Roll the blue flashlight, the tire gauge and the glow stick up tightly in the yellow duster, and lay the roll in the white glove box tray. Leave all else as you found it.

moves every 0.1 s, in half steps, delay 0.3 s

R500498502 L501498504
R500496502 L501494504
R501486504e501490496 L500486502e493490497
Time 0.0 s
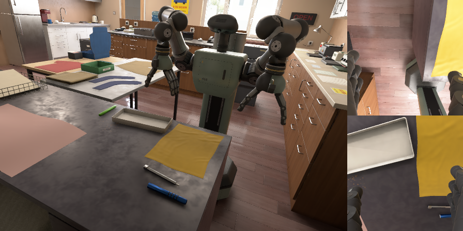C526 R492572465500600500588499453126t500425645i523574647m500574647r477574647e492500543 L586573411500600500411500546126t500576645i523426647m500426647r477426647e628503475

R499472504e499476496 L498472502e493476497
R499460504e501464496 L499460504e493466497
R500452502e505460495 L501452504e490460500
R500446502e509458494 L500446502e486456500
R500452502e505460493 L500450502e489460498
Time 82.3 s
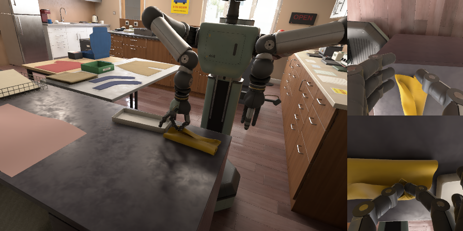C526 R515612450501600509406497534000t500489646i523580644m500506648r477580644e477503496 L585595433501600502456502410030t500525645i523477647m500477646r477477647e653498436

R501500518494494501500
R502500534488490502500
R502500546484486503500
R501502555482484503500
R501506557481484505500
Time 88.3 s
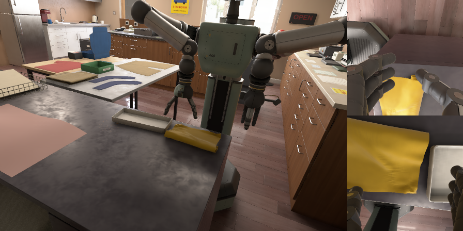C526 R518606472496599486403499522126t500425645i523574647m500574646r477574646e463498509 L585595433501600502456502410030t500525645i523477647m500477646r477477647e653498436

R509502470501568496500t500508500i500489500m500489500r500489500
R509502470503572493500t500507500i500489500m500489500r500489500
R509504468503574493500t500506500i500489500m500489500r500489500
R509504468501572496500t500506500i500489500m500489500r500489500
R509504470501572496500t500507499i500491500m500495500r500496500
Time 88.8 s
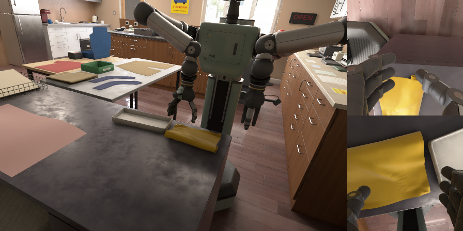C526 R519607467494599490422502562102t500438646i523559647m500558647r477559647e468500505 L585595433501600502456502410030t500525645i523477647m500477646r477477647e653498436

R509502470501572494500t500508499i500496500m500495500r500495500e515518483
R509502468501574494500t500509500i500497500r500496500e515518483
R509502468501574496500t500499500i500499500m500499500r500499500e513522484
R510504472501570496500t500503500i500495500m500496500r500497500e512520486
R508504472501564494500t500501500i500499500m500499500r500498500e520502487
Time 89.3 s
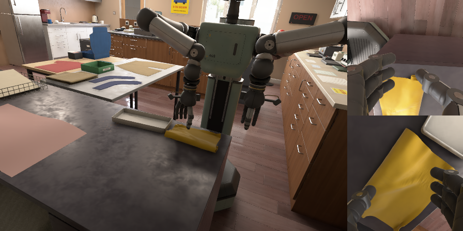C526 R522608458495600497479502598081t500447645i523545647m500546647r477547647e472505499 L585595433501600502456502410030t500525645i523477647m500477646r477477647e653498436

R505502479501550496500t500505500e515492491
R502500488500534498500t500503500i500500499m500499500e507502495
R501498496500516498500t500508500i500497500m500496500r500496500
Rt500502500i500501500m500501500r500500499
Rt500503500i500499500m500499500r500499500
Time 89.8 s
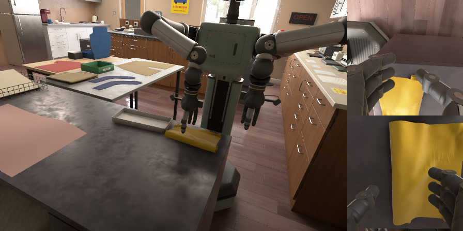C526 R524609450499600500539500592074t500451645i523542647m500543647r477543647e476507496 L585595433501600502456502410030t500525645i523477647m500477646r477477647e653498436

Rt500500499i500502500m500502500r500502500
R502500502
R512510496500500500500
R519520493502500500500
R523532490
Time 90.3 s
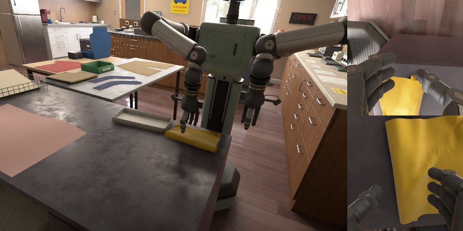C526 R524609449500600500546500589068t500456645i523542647m500542647r477542647e476508496 L585595433501600502456502410030t500525645i523477647m500477646r477477647e653498436

R523542490502502498500
R513546496
R504546499
R500540502500500500500
R500532502
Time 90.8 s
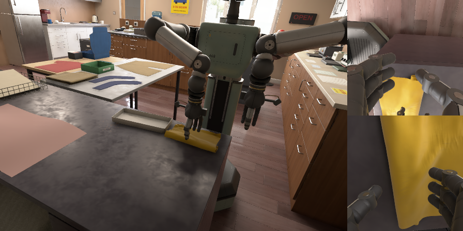C526 R530618446501600502546497589069t500455644i523543647m500543647r477543647e481513492 L586595432501600502456502410030t500525645i523477647m500477646r477477647e653498436

R498516502
hold
hold
hold
hold
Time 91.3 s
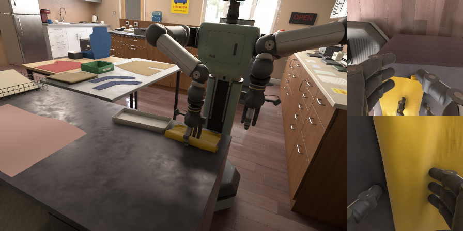C526 R530626446501600503546497589069t500455644i523543647m500543647r477543647e483520490 L585595432501600502456502410030t500525645i523477647m500477646r477477647e653498436

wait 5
R500502502
R500504502
R498506502
Rt500500501
R499506504
hold
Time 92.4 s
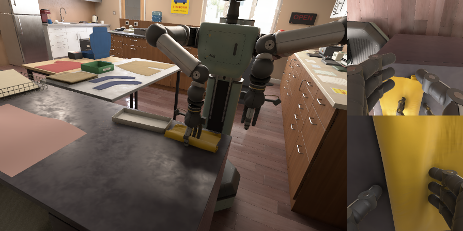C526 R530626446501600502546497589069t500456644i523543647m500543647r477543647e483520490 L585595433501600502456502410030t500525645i523477647m500477646r477477647e653498436

Rt500499501
hold
hold
Rt500503500i500497500m500497500r500496500
Ri500498500m500499500r500498500
Rt500510499i500495500m500495500r500495500
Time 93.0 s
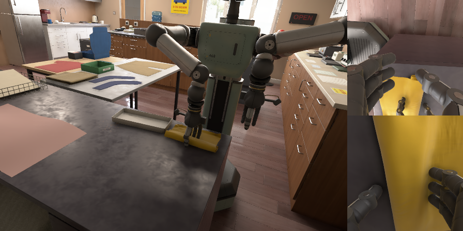C526 R530626446501600501546498589069t500456645i523543647m500543647r477543647e482520490 L586595433501600502456502410030t500525645i523477647m500477646r477477647e653498436

Rt500519497i500491499m500491499r500491499
Rt500524496i500488499m500487499r500488499
Rt500498500i500501500m500500501r500500501
Rt500495502i500500501m500500501r500500501
Rt500494502
Rt500500501i500496500m500496500r500497500
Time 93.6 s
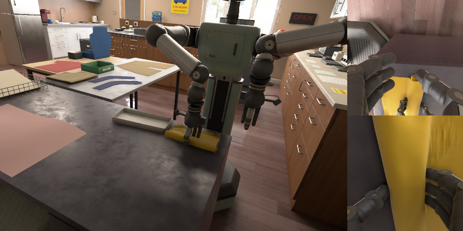C526 R530626446501600502546498589048t500469643i523535646m500535646r477535646e482520490 L585595433501600502456502410030t500525645i523477647m500477646r477477647e653498436

Rt500499501i500499500m500499500r500499500
Rt500507499i500496499m500496499r500496499
Rt500516497i500492499m500491499r500491499
Rt500522494i500488498m500488498r500488498
Rm500488498
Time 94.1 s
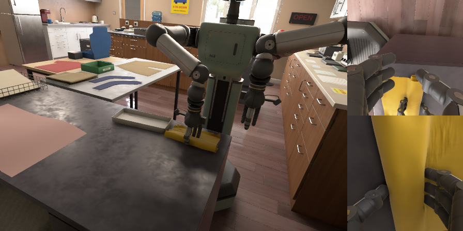C526 R530626446501600502546498589050t500467644i523535647m500534647r477535647e482520490 L586595433501600502456502410030t500525645i523477647m500477646r477477647e653498436

Rt500522494m500488498r500488498
hold
hold
hold
hold
Rt500519494i500489498m500489498r500489498
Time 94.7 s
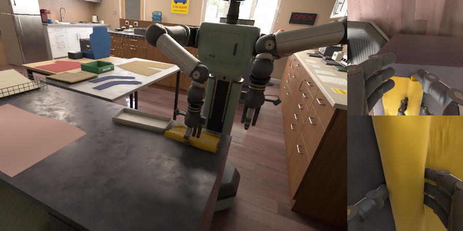C526 R530626446501600502546498589047t500468644i523533646m500533646r477533646e482520490 L586595433501600502456502410030t500525645i523477647m500477646r477477647e653498436

R501506504t500514496i500491499m500490499r500490499
Rt500513497i500491499m500490499
Rt500512497i500492499r500491499
Rt500511497i500493499m500492499r500492499
Ri500493499m500492499r500492499
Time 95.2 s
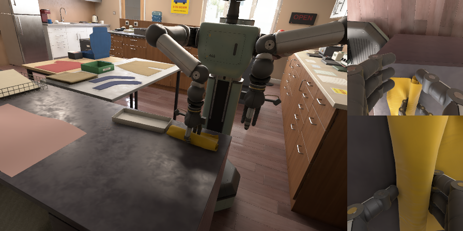C526 R530626446501600502546497589019t500485640i523522645m500522645r477522645e482520490 L586595433501600502456502410030t500525645i523477647m500477646r477477647e653498436

Rt500511497i500492499m500492499r500492499
Rt500512496i500492498r500492498
Ri500492498m500492498r500492498
Rt500513495i500491498m500491498r500491498
R498504502
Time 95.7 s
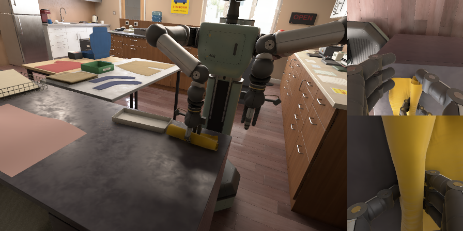C526 R530626446501600502546497589014t500487641i523519645m500518645r477518645e483520490 L586595433501600502456502410030t500525645i523477647m500477646r477477647e653498436

R498502502
R499502504t500515494i500490497m500491498
R499500504
R499500504r500492498
R499498504t500513495i500492498m500493498r500494498
